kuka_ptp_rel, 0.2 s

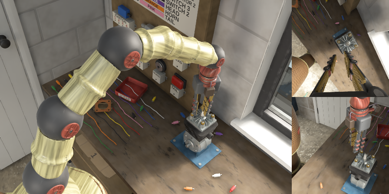R joints 34 22 22 80 1 56 115, 559 -357 324, 0 1 -100, 51 -86 -1, 29. Torso joints 334. Base. Camera -320 -410 1306, 65 21 -73, 32 -95 2

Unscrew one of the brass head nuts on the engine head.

PTP_REL {A1 0.26, A2 2.74, A3 -0.39, A4 -2.55, A5 -0.37, A6 0.36, A7 15.11}
GRIP(22.3)
